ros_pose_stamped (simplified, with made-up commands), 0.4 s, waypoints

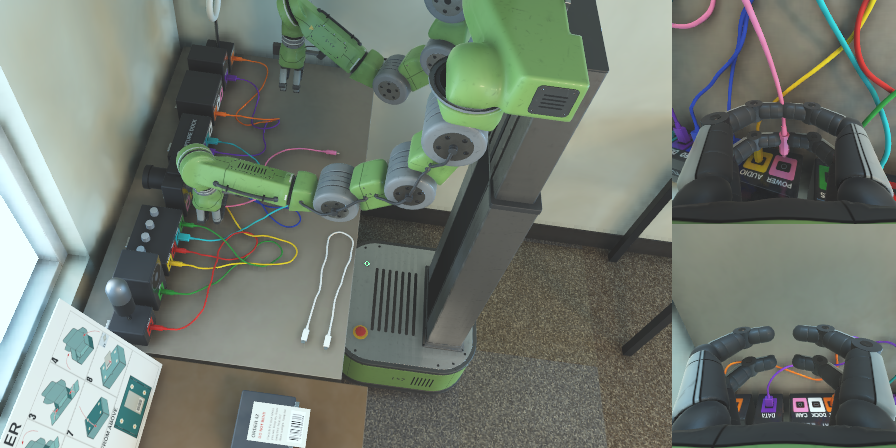R 442 -323 74, 0 0 -100, -1 100 0, 17, tips 18 -17 131, 18 17 130, -18 17 131, -18 -16 131. L 570 92 22, -3 -26 -96, 0 97 -26, 0, tips 18 3 128, 18 -6 128, -18 -10 128, -18 11 128. Base. Camera 269 993 1337, 0 -57 -82, -99 -11 8
right_pose: {position: {x: 0.4421, y: -0.3233, z: 0.0739}, orientation: {x: -0.003, y: 1.000, z: 0.001, w: 0.002}}
right_gripper: {position: 0.0174}
right_thumb: {thumb_x: 0.0181, thumb_y: -0.0165, thumb_z: 0.1305}
right_index: {index_x: 0.0184, index_y: 0.0168, index_z: 0.1303}
right_middle: {middle_x: -0.0184, middle_y: 0.0166, middle_z: 0.1306}
right_ring: {ring_x: -0.0184, ring_y: -0.0164, ring_z: 0.1305}
left_pose: {position: {x: 0.5697, y: 0.0923, z: 0.0222}, orientation: {x: -0.004, y: -0.991, z: 0.132, w: 0.013}}
left_gripper: {position: 0.0000}
left_thumb: {thumb_x: 0.0185, thumb_y: 0.0029, thumb_z: 0.1281}
left_index: {index_x: 0.0184, index_y: -0.0062, index_z: 0.1281}
left_middle: {middle_x: -0.0184, middle_y: -0.0097, middle_z: 0.1281}
left_ring: {ring_x: -0.0184, ring_y: 0.0107, ring_z: 0.1281}
base: {forward: 0.0000, left: 0.0000, turn_left: 0.000}

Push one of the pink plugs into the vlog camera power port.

right_pose: {position: {x: 0.4424, y: -0.3233, z: 0.0737}, orientation: {x: -0.003, y: 1.000, z: 0.000, w: 0.002}}
right_gripper: {position: 0.0177}
right_index: {index_x: 0.0184, index_y: 0.0172, index_z: 0.1303}
right_middle: {middle_x: -0.0184, middle_y: 0.0157, middle_z: 0.1306}
right_ring: {ring_x: -0.0184, ring_y: -0.0172, ring_z: 0.1300}
left_pose: {position: {x: 0.5832, y: 0.0930, z: 0.0211}, orientation: {x: -0.013, y: -0.991, z: 0.132, w: 0.002}}
left_gripper: {position: 0.0001}
left_thumb: {thumb_x: 0.0185, thumb_y: -0.0147, thumb_z: 0.1132}
left_index: {index_x: 0.0184, index_y: 0.0220, index_z: 0.1042}
left_middle: {middle_x: -0.0184, middle_y: 0.0192, middle_z: 0.1052}
left_ring: {ring_x: -0.0184, ring_y: -0.0181, ring_z: 0.1061}
